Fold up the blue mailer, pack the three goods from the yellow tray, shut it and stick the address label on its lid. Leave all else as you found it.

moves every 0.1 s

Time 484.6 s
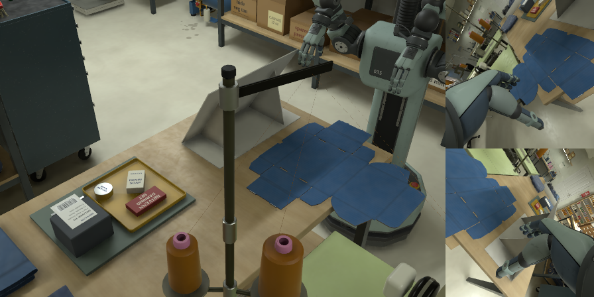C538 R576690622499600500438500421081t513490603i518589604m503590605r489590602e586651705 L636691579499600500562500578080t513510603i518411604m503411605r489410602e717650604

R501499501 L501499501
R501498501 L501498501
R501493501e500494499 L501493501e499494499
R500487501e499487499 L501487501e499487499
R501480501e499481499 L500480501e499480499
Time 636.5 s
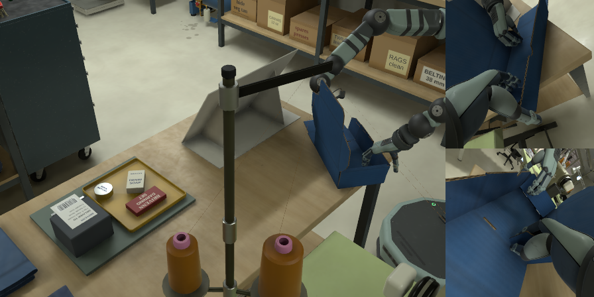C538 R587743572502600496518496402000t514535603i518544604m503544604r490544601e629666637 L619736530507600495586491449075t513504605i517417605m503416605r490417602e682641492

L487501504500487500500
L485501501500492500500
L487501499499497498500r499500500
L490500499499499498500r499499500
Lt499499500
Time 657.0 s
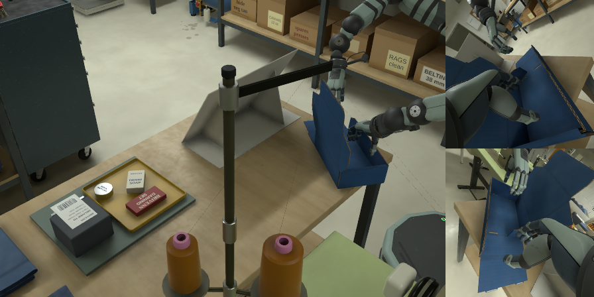C538 R597719595518598489456498410044t513511604i518567605m503568605r490568602e649648663 L605722538496600509539510408065t512500605i517422606m503422605r489421602e666640477

hold
hold
hold
hold
hold
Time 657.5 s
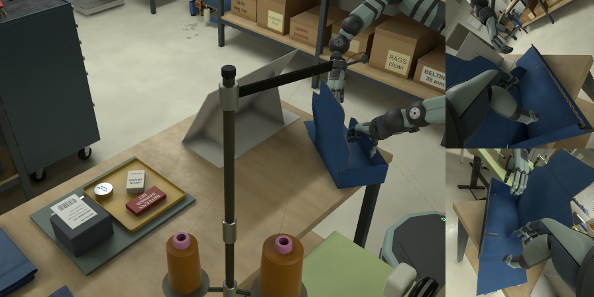C538 R597719594519598490456499410044t513511604i518567605m503568605r490568602e649648662 L605722537496600509539510408065t512500605i517422606m503422605r489421602e666640477

hold
Rt500498501i499503501m500497499r500499500
Rt500492501i498510501m500486492r500491498
Rt500485500i496516500m501474478r501472483
Rt500482499i496517498m502474466r502468466
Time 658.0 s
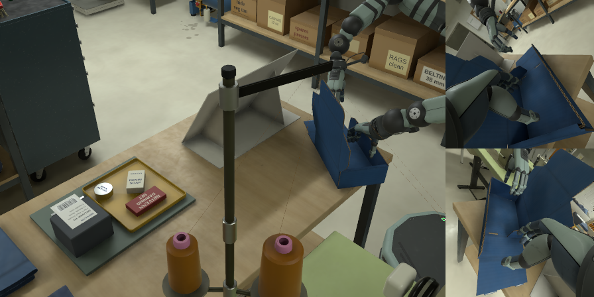C538 R597719594519598490456499410049t513503605i516578606m503552595r490555597e649648662 L604722537496599509539510408065t512500605i517422606m503422605r489421602e666640477

Rt500486498m502484471r502480462
Rm501495484r501493475
Rm500498494
Rm500500495r500499495
Rr500500496 L501501500t500503500i500497500m500497500r500498500
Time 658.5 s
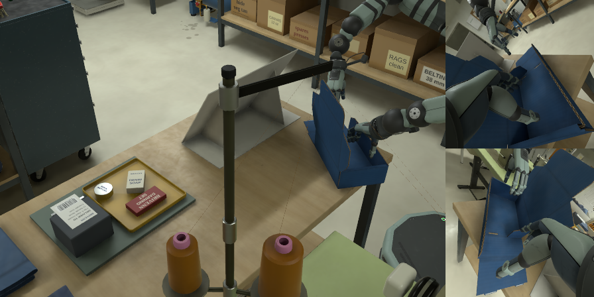C538 R597719594519598490456499410060t512490603i513588604m505536565r492533559e649648662 L604722537496599509539510408065t512500605i517422606m503422605r489421602e666640477

L497513503497499499500r500497500
L492527505494497498500
L491535507493497497500t500502500i500498500m500497500r500497500
L492535507495497498500m500498500
L496532505497498499500e487524512
